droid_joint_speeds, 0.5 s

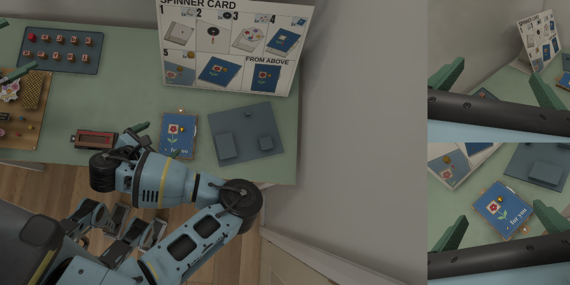R joints 78 34 -93 136 16 -115 -69, 392 -157 126, 66 -24 -71, -34 -94 0, 110. L joints 19 9 16 139 -128 68 -40, 463 235 274, 85 -50 -18, -53 -80 -28, 110. Torso joints 462. Base. Camera 274 -364 946, 20 8 -98, 36 -93 0

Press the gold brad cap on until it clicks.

done
